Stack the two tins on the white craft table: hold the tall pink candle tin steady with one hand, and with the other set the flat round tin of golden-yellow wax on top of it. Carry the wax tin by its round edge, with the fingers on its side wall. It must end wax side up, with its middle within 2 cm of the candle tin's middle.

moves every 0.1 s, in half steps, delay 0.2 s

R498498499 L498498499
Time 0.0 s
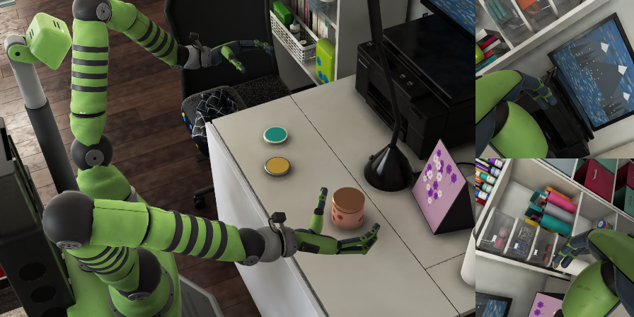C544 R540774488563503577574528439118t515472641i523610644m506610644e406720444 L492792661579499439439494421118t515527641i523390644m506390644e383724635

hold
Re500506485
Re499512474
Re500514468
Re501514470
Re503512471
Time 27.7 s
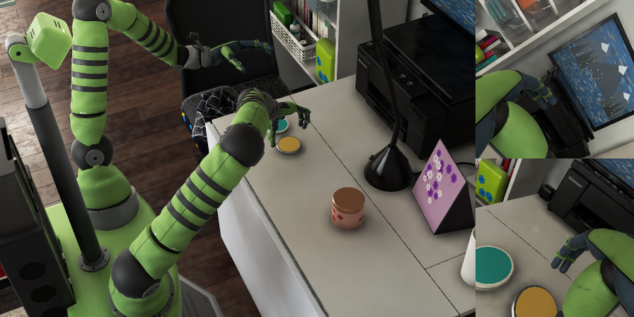C544 R513840627509599506581489557101t515483643i523598644m506599644e483750519 L492792662579499439439494421118t515527641i523390644m506390644e383724635

R498526499
R499522497
R499520497
R497512497
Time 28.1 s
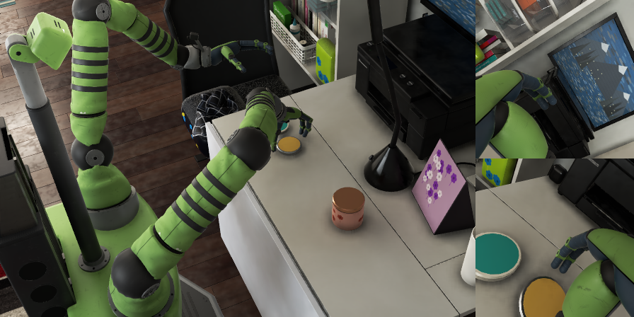C544 R514846627500600501582500558101t515483643i523598644m506599644e486755522 L492792662579499439439494421118t515527641i523390644m506390644e383724635

R492504493
R485498488
R481496484
R477498482
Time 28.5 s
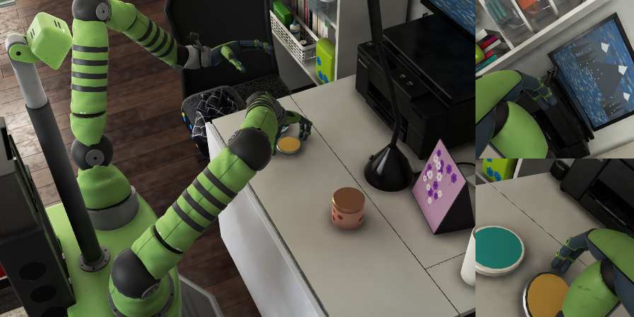C544 R513849627500600501582500558101t515483643i523598644m506599644e486756522 L492792662579499439439494421118t515527641i523390644m506390644e383724635

R473498481
R475498482
R479498483m500499500
R485498488
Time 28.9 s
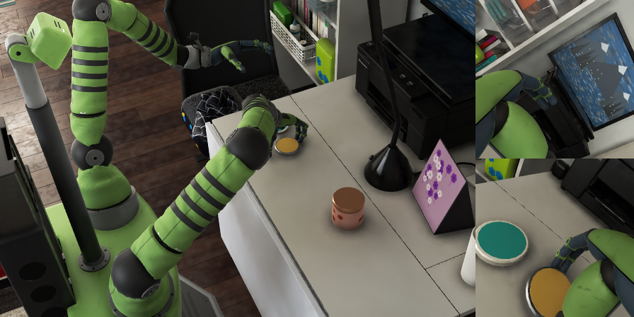C544 R509849624500600501582499557101t515483643i523598644m506599644e485754520 L492792662579499439439494421118t515527641i523390644m506390644e383724635

hold
hold
hold
R493498495
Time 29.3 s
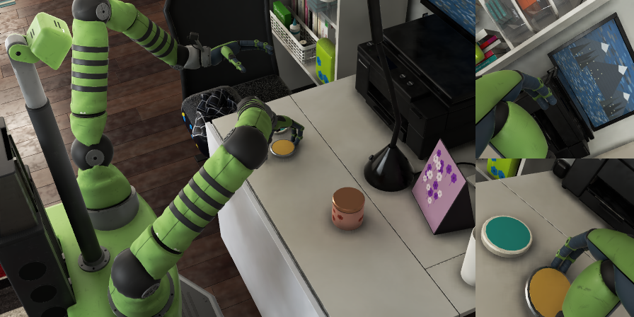C544 R507849622500600501582499557101t515483643i523598644m506599644e484752519 L492792662579499439439494421118t515527641i523390644m506390644e383724635

R485498490498500499500
R473498481
R463498473
R457498466
R454498465
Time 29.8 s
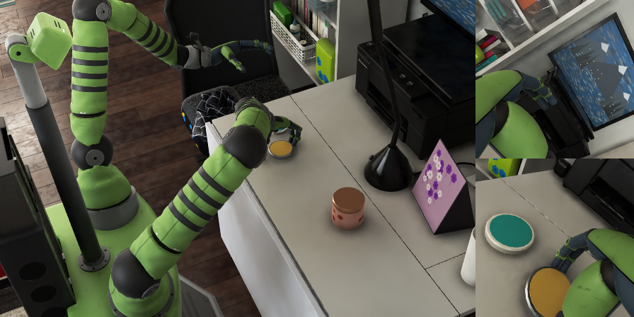C544 R504849621500600500582500558101t515483643i523598644m506599644e483751519 L492792662579499439439494421118t515527641i523390644m506390644e383724635

R452498464
R452498464
R454498465
R453498467
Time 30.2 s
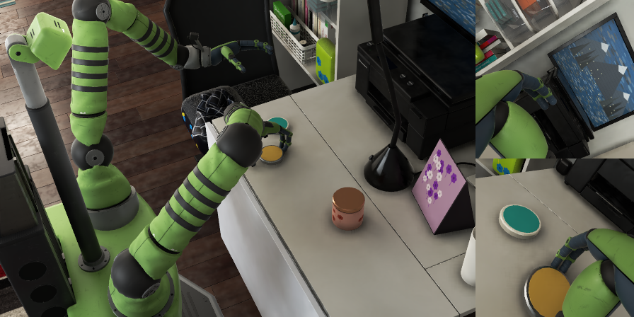C544 R496849615501600500582500558101t515483643i523598644m506599644e481746515 L492792662579499439439494421118t515527641i523390644m506390644e383724635

R451498466
R451498466
R459498469
R465500474500500500500e495490490
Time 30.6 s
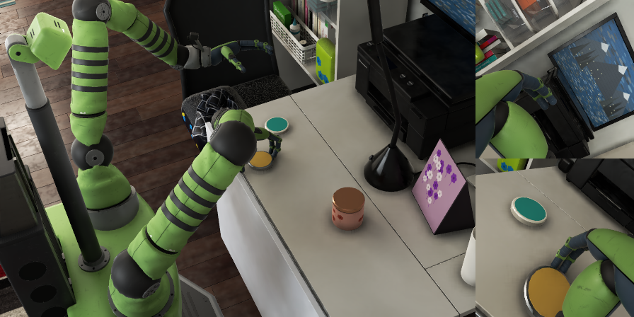C544 R489849610501600500582500557101t515483643i523598644m506599644e478742513 L492792662579499439439494421118t515527641i523390644m506390644e383724635

R474506479508500490500
R478512480515500478500
R479516483521500469500
R478518485523500468500
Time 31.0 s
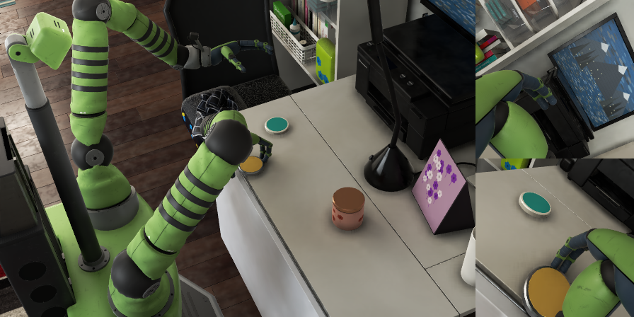C544 R481849604501600500582499557101t515483643i523598644m506599644e476739511 L492792662579499439439494421118t515527641i523390644m506390644e383724635

R485518490524500466500
R490518492523500468500
R494512498515500478500
hold
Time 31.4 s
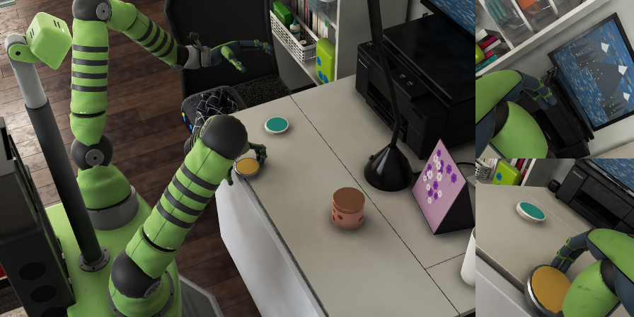C544 R479853602522596515579474555101t515483643i523599644m506598644e473739515 L492792662579499439439494421118t515527641i523390644m506390644e383724635

hold
hold
Rt500501503i500498500m500497500
Rt500506501i500496500m500495500
Rt501504500i500496500m500495500
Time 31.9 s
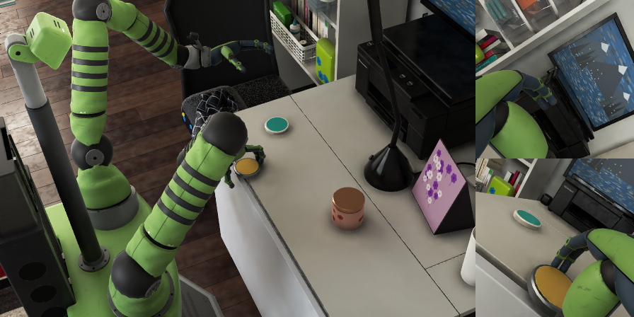C544 R479854603531593521576462553101t515483643i523599644m506598644e473741520 L492792662579499439439494421118t515527641i523390644m506390644e383724635

Rt500501501i500496500m500501500
Ri500495500
Rt500501499
Rt500506498i500501500
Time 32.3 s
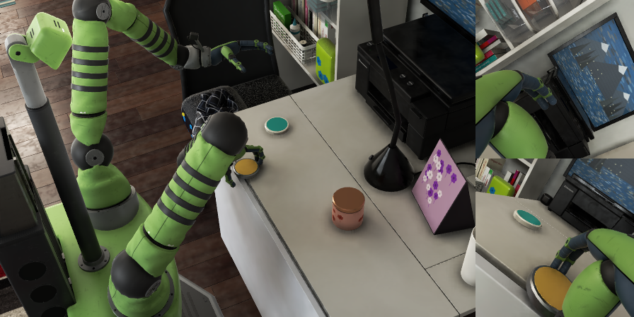C544 R479854603531593521576463553093t515487644i523595644m506595644e473741520 L492792662579499439439494421118t515527641i523390644m506390644e383724635

Rt500507498
Rt500503500
Rt500503503i499493500m500498500
Rt500508504i499488500m500496500
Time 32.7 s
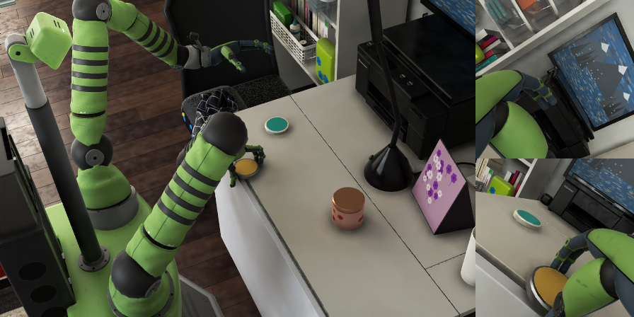C544 R479854603531593521576463553093t515488643i523594644m506597644e473741520 L492792662579499439439494421118t515527641i523390644m506390644e383724635

Rt500512504i499486499m500495499
R499498497m500496500
Rt501511502m500497500
Ri499488499m500497500
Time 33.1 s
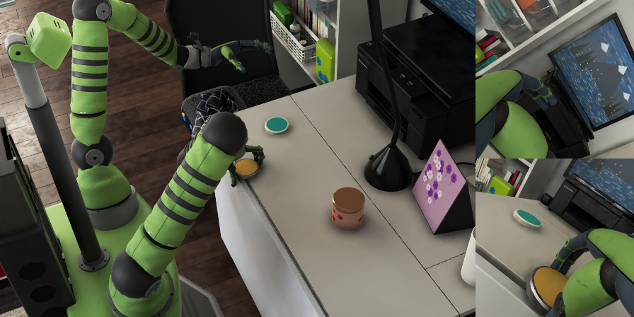C544 R479854603531593521576463553085t514492645i523591644m506593643e473741520 L492792662579499439439494421118t515527641i523390644m506390644e383724635

hold
Rm500498500
hold
R499494497 L500498496t500498501i500503500m500503500
R501480496 L508502484502502501500t500497501m500501500
R505460493 L519504467504504501500t500484505i499511502m500506500
R517438485 L534510447504508501500t500498501i500503500m500503500
R529424475e486456421 L542516431506510502500
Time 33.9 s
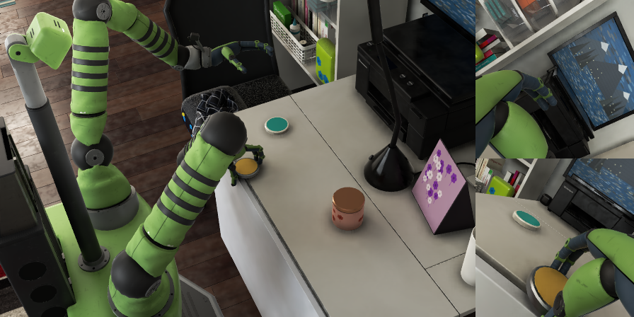C544 R479852602531593521576463553087t515491645i523591644m506593644e473741519 L493792660579500438438494422118t515525642i523393644m506391644e383724635

R548416459500498500500 L552522415507514503500
R563416448 L561526406511518504500
R578420438 L565530401511520504500i500499500
R584428434 L563534400510520506500
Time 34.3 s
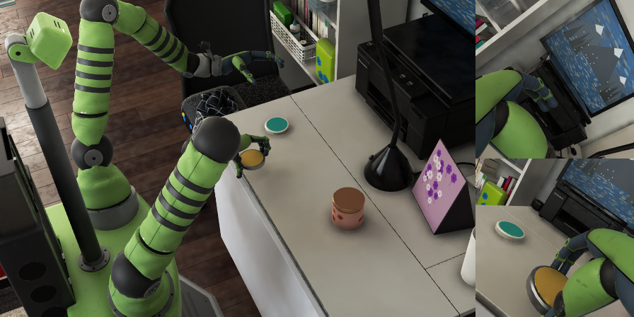C544 R485839597531593521576463554087t515491645i523591644m506593644e470733506 L501796647574503433433496426113t515524642i523395644m506395644e388725634

R588436429502498501500 L562536402510520506500
R590442428 L562534402513522505500
R594450425500498500500 L562536402513522505500
R596454424 L559538403513522505500
